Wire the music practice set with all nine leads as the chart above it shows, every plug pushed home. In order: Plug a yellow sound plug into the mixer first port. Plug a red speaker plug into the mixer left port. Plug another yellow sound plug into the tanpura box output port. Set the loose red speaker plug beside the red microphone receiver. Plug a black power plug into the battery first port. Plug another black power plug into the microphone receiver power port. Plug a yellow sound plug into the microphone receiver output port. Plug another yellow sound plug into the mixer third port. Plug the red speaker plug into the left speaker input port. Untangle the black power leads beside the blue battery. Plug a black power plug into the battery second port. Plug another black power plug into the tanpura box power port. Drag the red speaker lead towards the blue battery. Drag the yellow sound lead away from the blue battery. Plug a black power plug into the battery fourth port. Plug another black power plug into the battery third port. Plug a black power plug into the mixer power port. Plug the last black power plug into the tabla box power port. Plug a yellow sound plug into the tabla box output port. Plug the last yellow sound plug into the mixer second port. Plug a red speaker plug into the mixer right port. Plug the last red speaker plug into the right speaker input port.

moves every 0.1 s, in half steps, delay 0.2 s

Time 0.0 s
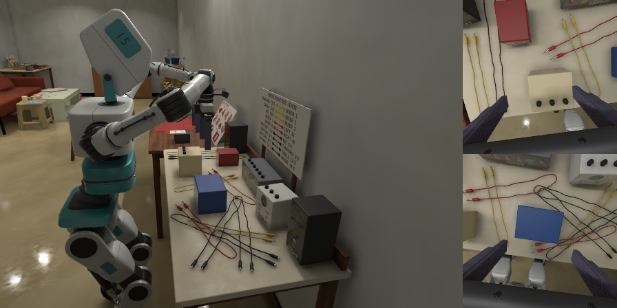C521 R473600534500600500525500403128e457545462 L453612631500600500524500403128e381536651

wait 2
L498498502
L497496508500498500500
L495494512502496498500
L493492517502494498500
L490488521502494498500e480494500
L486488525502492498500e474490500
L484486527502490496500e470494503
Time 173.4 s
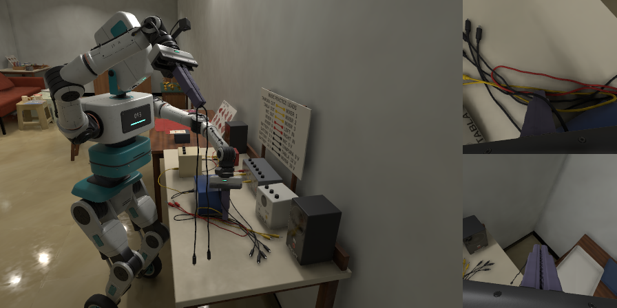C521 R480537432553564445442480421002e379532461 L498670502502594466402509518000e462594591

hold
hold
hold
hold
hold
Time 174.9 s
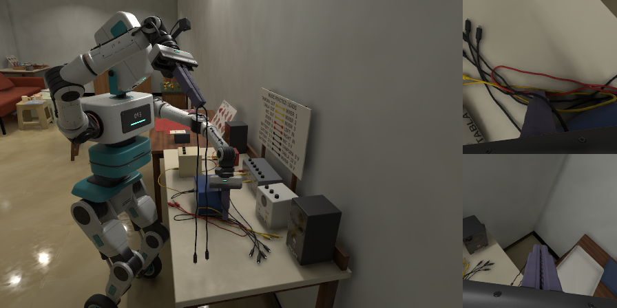C521 R480537432553564445442480421002e379532461 L498670502502594466402509518000e462594591

hold
hold
hold
hold
hold
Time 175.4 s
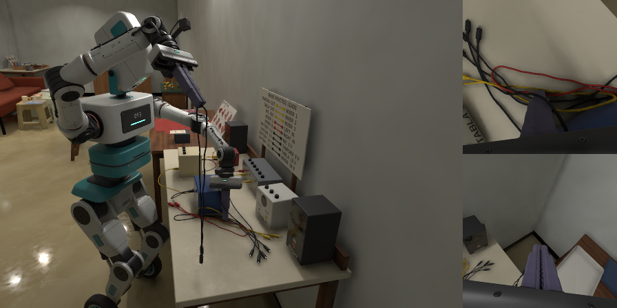C521 R480537432553564445442480421002e379532461 L498670502502594466402509518000e462594591

hold
hold
hold
hold
hold
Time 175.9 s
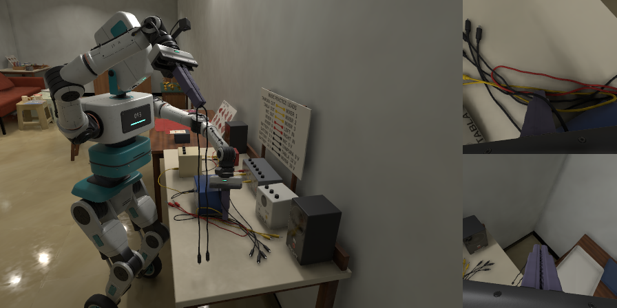C521 R480537432553564445442480421002e379532461 L498670502502594466402509518000e462594591

hold
hold
hold
hold
hold
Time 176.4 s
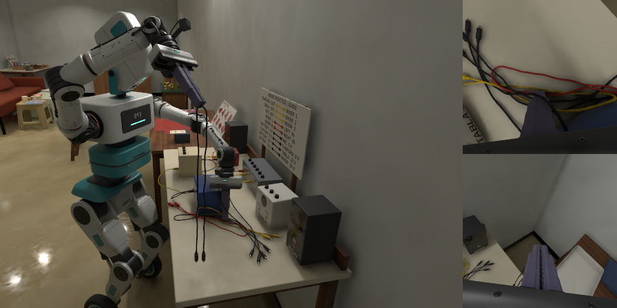C521 R480537432553564445442480421002e379532461 L498670502502594466402509518000e462594591

hold
hold
hold
hold
hold
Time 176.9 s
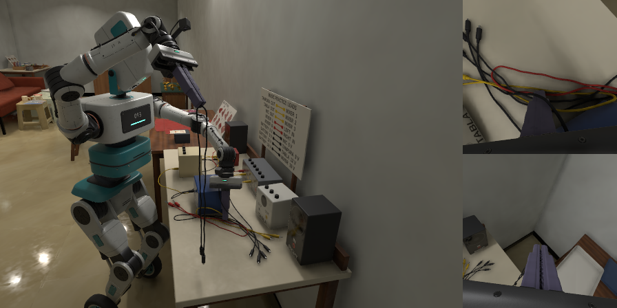C521 R480537432553564445442480421002e379532461 L498670502502594466402509518000e462594591

hold
hold
hold
hold
hold
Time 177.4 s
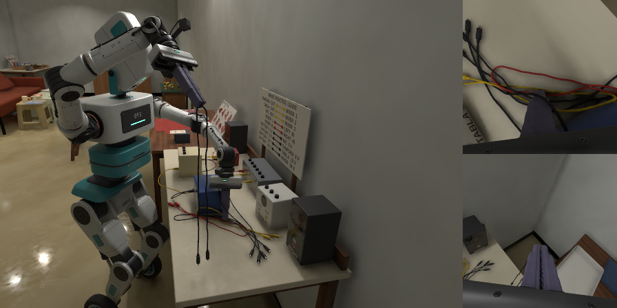C521 R480537432553564445442480421002e379532461 L498670502502594466402509518000e462594591

hold
hold
hold
hold
hold
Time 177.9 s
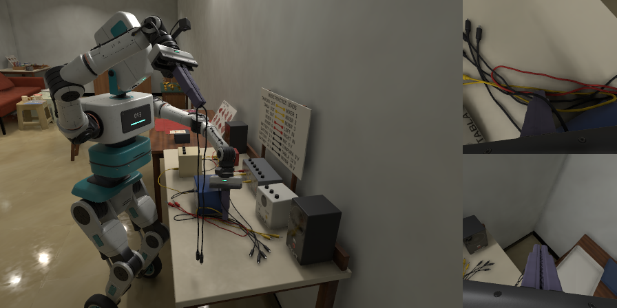C521 R480537432553564445442480421002e379532461 L498670502502594466402509518000e462594591

hold
hold
hold
hold
hold
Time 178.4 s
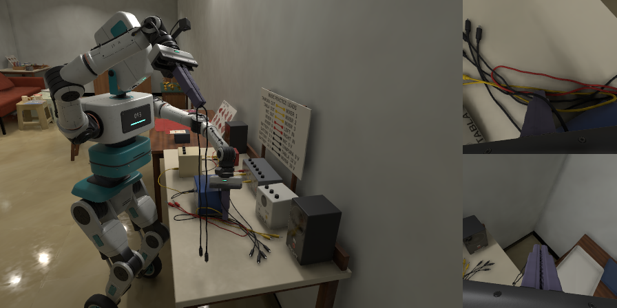C521 R480537432553564445442480421002e379532461 L498670502502594466402509518000e462594591

hold
hold
hold
hold
hold
